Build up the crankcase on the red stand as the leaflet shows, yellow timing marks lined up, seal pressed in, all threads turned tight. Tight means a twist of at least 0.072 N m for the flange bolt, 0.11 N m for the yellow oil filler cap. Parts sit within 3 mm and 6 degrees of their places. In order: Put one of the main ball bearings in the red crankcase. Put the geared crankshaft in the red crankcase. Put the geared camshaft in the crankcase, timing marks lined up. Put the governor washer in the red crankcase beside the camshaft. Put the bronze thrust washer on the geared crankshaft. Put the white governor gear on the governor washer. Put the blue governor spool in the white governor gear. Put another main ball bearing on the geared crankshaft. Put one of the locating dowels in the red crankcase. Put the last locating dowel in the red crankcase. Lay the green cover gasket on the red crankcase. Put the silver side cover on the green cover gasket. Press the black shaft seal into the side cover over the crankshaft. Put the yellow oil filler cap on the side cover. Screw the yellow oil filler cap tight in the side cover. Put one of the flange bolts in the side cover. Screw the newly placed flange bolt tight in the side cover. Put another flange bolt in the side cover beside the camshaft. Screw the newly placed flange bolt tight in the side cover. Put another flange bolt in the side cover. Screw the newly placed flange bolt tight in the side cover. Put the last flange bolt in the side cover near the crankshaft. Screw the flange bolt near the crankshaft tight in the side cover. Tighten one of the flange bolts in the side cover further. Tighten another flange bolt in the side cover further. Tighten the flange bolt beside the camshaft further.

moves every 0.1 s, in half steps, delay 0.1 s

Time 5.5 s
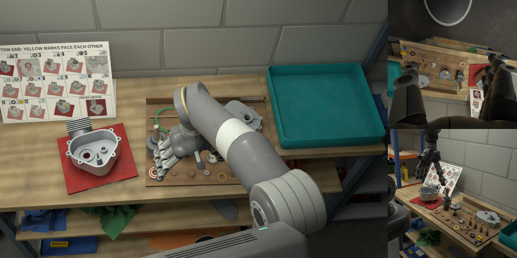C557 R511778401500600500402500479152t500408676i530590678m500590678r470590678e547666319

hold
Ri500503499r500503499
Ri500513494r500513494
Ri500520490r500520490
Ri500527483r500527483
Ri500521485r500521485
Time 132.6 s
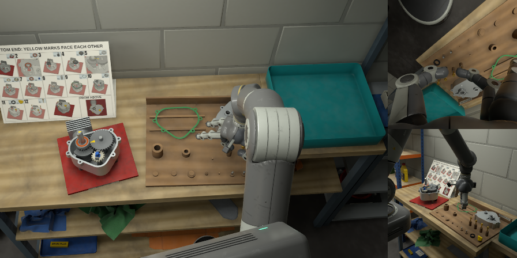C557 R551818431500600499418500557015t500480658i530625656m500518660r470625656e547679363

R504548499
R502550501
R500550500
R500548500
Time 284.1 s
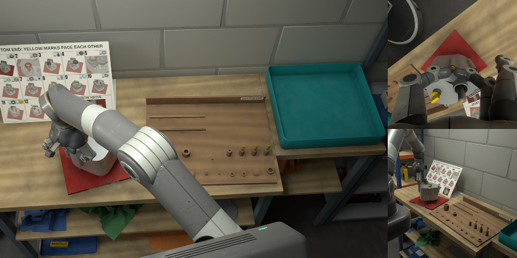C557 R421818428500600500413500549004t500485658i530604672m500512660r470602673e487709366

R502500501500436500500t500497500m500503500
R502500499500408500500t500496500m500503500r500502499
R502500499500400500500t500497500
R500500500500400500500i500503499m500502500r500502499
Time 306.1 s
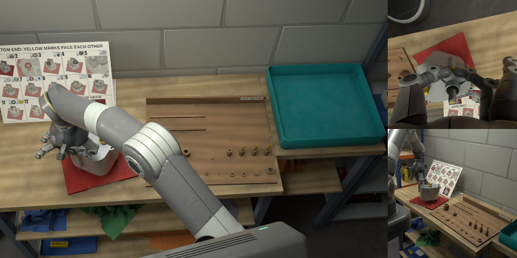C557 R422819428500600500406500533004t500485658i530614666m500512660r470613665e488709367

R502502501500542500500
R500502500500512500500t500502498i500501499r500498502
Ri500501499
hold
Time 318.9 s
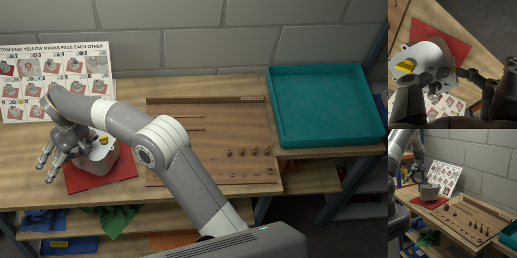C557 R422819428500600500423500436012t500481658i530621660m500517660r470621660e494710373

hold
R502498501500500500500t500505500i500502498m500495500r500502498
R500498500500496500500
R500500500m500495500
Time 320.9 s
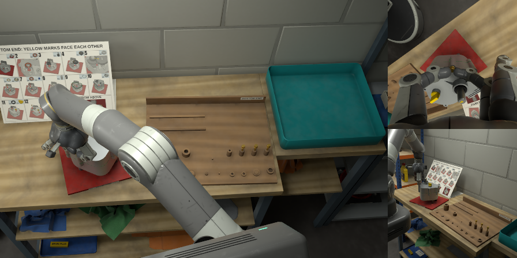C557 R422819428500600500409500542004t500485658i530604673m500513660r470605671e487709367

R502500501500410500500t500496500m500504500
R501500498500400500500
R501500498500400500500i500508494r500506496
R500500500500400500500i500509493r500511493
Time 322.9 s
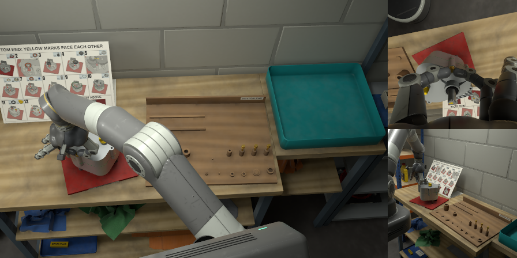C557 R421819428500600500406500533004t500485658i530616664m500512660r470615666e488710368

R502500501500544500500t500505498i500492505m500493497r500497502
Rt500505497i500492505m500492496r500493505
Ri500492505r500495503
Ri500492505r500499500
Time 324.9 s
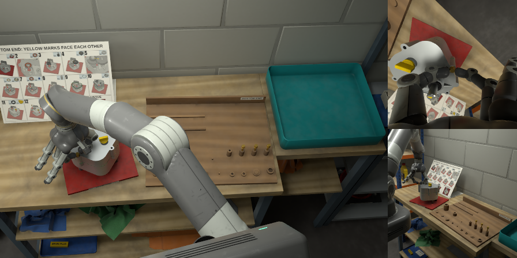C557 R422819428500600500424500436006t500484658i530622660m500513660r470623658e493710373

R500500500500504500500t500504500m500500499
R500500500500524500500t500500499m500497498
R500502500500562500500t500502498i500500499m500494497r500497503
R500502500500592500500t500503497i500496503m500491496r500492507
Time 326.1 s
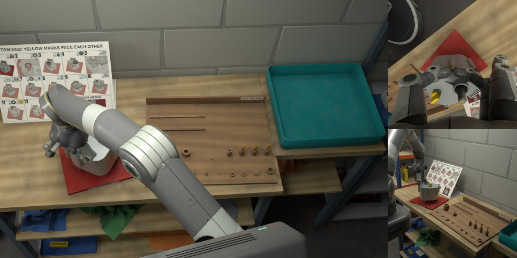C557 R422819428500600500414500551004t500485658i530602674m500512660r470604673e487709366

R502500501500496500500t500503499i500504498m500495498r500499501
R502500501500492500500t500501500i500501499m500499500r500502499
R502498501500474500500t500499500m500501500r500503498
R502500501500438500500t500497500i500499501m500503500
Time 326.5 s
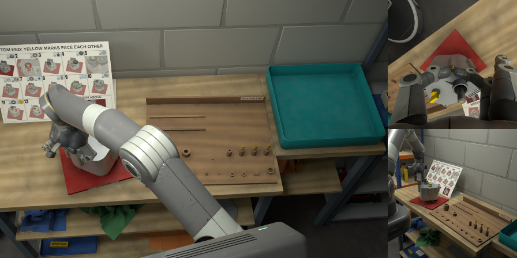C557 R422819428500600500410500543004t500485658i530603673m500513660r470603673e488709367

R500500500500410500500t500496500m500503500
R501500498500400500500r500501500e512502516
R501500498500398500500i500509494m500502500r500509494
R500500500500400500500i500511492r500514490
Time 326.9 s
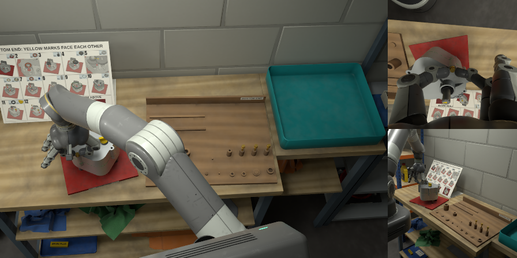C557 R422819428500600500404500471011t500481658i530605672m500516660r470607670e491709371

R500500500500416500500i500516488r500514490
R500500500500456500500i500513489r500511492
Ri500510492r500506495
R500500500500500500500i500506495r500503497
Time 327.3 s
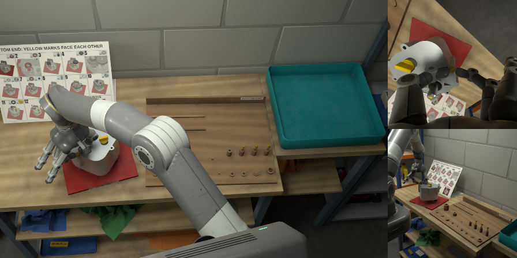C557 R422819428500600500423500436012t500481658i530622660m500516660r470622659e493710373

Rr500503497
Rr500504496
R500498500500502500500t500505500m500495500r500504497
R499500498500506500500
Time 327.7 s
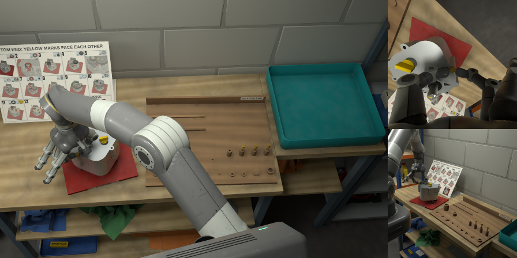C557 R422819428500600500423500437010t500482658i530624657m500515660r470622659e493710373

R499500498500510500500m500495500
R500500500500512500500t500504500m500495500
R500500500500524500500t500500499m500497498
R500502500500558500500t500502497i500495504m500495496r500495504
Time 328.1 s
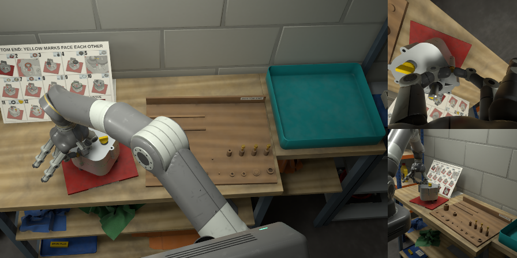C557 R422819428500600500415500447004t500485658i530624657m500512661r470625657e493710372

R502502501500588500500t500502498i500493506m500496497r500493506
R502500501500598500500i500492506r500492506
R502500501500598500500i500492506m500495498r500492506
R502500501500596500500t500503498i500492506m500494497r500492506
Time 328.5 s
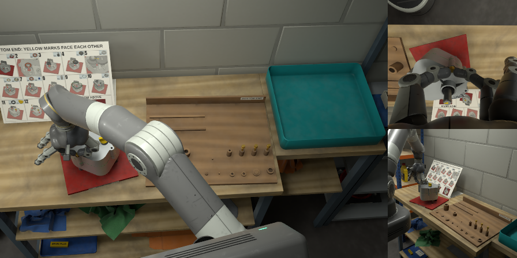C557 R422819428500600500401500515004t500485657i530615664m500512660r470616664e489709369

R502500501500582500500t500504498i500492505m500493497r500492505
R502500501500544500500i500492505m500492496r500492505
Rt500505498i500492505m500491496r500492505
Ri500492505r500492505
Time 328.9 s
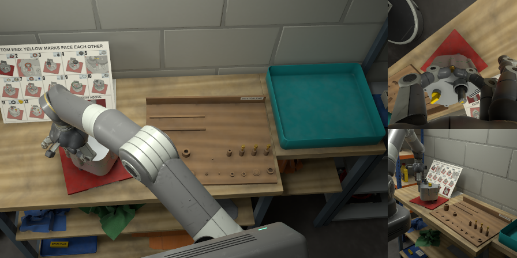C557 R422819428500600500414500551004t500485658i530606671m500512660r470606670e487710367

Ri500492504r500492505
R502500501500496500500t500503498i500497501m500495497r500497502
R502500501500492500500t500500499i500504498m500499500r500503498
R502500501500474500500t500498500i500506497m500501500r500505497
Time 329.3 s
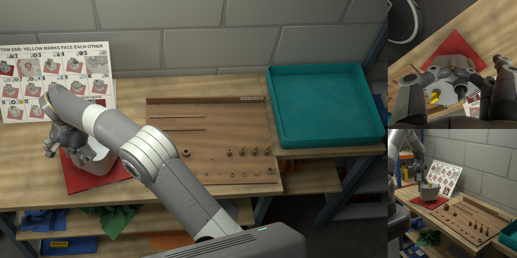C557 R422819428500600500413500549004t500485658i530601673m500512660r470601674e487710367

R502500501500438500500t500497500m500503500
R501500498500410500500t500497500m500503500
R501500498500400500500
R500500500500400500500i500502499m500502500r500502499e513500514
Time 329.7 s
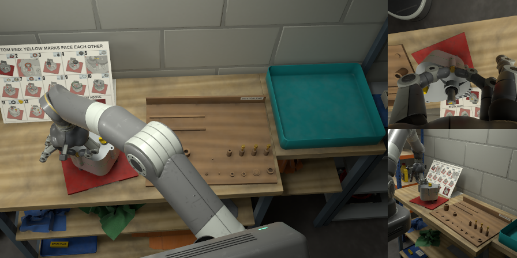C557 R422819428500600500401500490010t500482658i530605671m500515660r470604672e491709370

R500500500500400500500t500499500i500510493r500511493
R500500500500416500500i500515490r500515490
R500500500500456500500i500514490r500514490
R502500501500488500500i500509493r500509492
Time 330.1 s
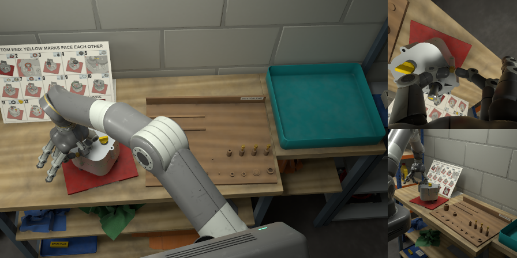C557 R422819428500600500423500437012t500482657i530620662m500516660r470619662e493710373

Ri500504496r500505495
Ri500505496r500504496
R500498500t500505501m500495500r500505495
hold
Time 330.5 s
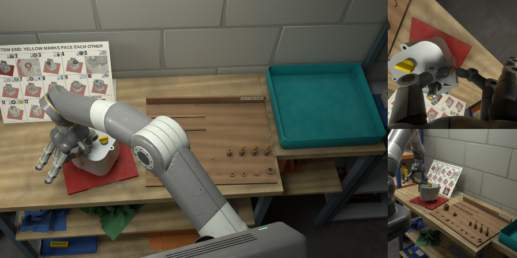C557 R422819428500600500423500436010t500482658i530623659m500516660r470620661e493710373

R498500499m500495500
R500500500500504500500t500504500m500499500
R500500500500524500500t500501498i500499500m500497498r500505496
R500502500500562500500t500503497i500496504m500494496r500502498
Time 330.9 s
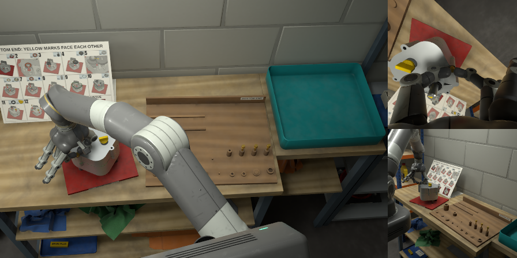C557 R422819428500600500418500443004t500486659i530624657m500513660r470620661e493710373

R500502500500590500500t500502497i500493506m500495497r500499501
R499500502500600500500t500502498i500492506r500497502
R499500502500602500500t500503498i500492506m500495497r500497502
R502500501500602500500t500504498i500492506m500494497r500496503
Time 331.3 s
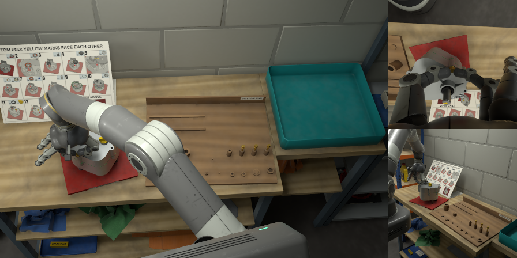C557 R422819428500600500401500513004t500485658i530615664m500512659r470617664e489710369

R502500501500586500500i500492505m500493497r500492506
R502500501500546500500i500492505m500492496r500492505
Rt500505497i500492505r500493505
Ri500492505r500494504
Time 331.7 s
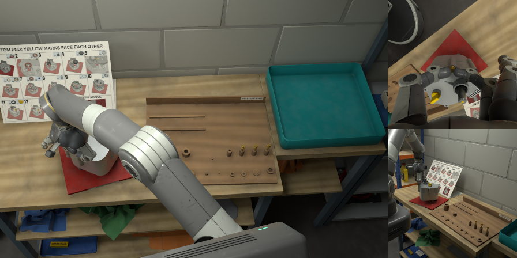C557 R422819428500600500414500551004t500485658i530606671m500512660r470608670e487710367

Ri500492504r500493504
R502500501500498500500t500503499i500497501m500495498r500498501
R502500501500492500500t500501500i500504498m500499500r500503498
R502498501500474500500t500499500i500506497m500501500r500505497
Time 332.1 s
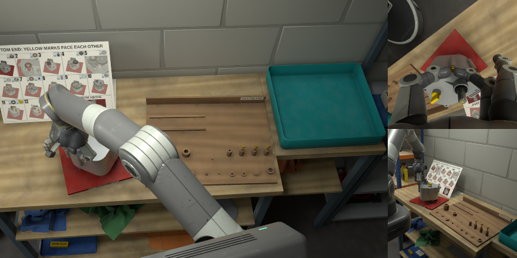C557 R422819428500600500413500549004t500485658i530601673m500512660r470605672e487710367

R502500501500438500500t500497500m500503500
R500500500500410500500t500496500m500503500
R500500500500400500500
R499500498500398500500i500509494r500508494
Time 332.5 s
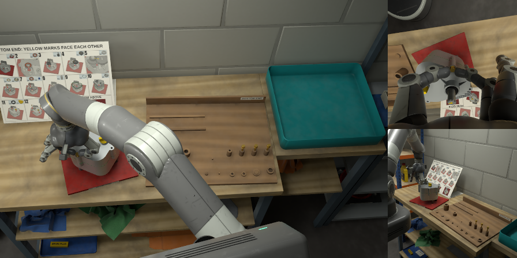C557 R422819428500600500400500490010t500482658i530605671m500515660r470608670e491710370

R501500498500400500500i500514490m500501500r500512491
R500500500500416500500i500515490r500513490
R500500500500456500500i500511492r500509493
Ri500507495r500506495
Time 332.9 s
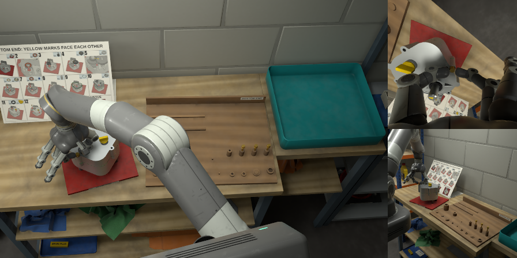C557 R422819428500600500423500436011t500482658i530621660m500516660r470621660e494710374

R500500500500500500500i500503497
hold
Ri500503497r500501499
R500500500500502500500t500505500i500504497m500495500
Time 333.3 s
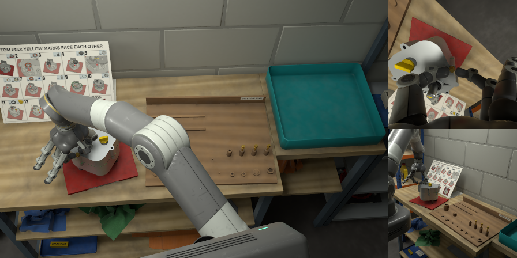C557 R422819428500600500423500436012t500481658i530621661m500516660r470624657e494710374

R501500498500508500500
R501500498500512500500t500505500m500495500
R500500500500512500500t500499500m500499500
R500500500500524500500t500501499i500499501m500496498r500499501
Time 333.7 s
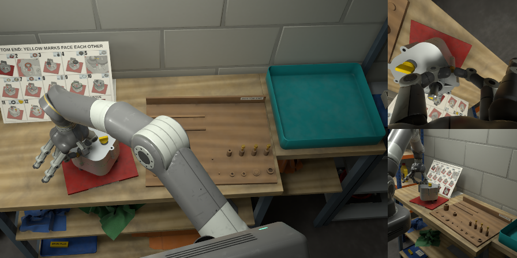C557 R422819428500600500418500442005t500485658i530624657m500513661r470624657e493710373

R500500500500558500500t500502498i500495504m500495497r500494505e486498484
R502500501500586500500i500493506r500493506
R502500501500596500500i500493506m500495498r500492506
R502500501500598500500t500503498i500492506m500494497r500492506
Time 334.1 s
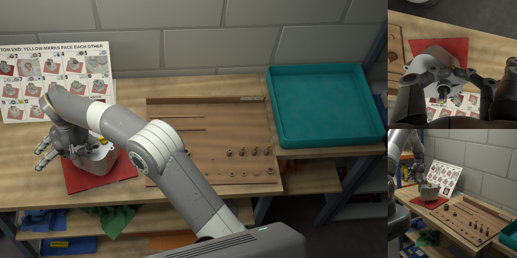C557 R422819428500600500400500496004t500485658i530618662m500512660r470618663e490710370

R502500501500598500500t500504498r500492506
R502500501500582500500i500495504m500493496r500492505
R502500501500542500500i500493505m500492496r500492505
Rt500505497m500491495r500492505
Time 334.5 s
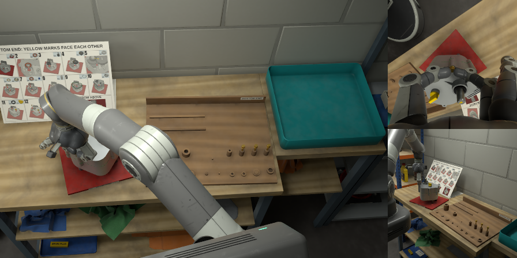C557 R422819428500600499414500551004t500485658i530611668m500512660r470608670e487710367

R502500501500500500500i500497502r500492505
Ri500498501r500492504
R502500501500498500500t500503498m500495497r500498501
R502500501500492500500t500501500i500501500m500499500r500504498
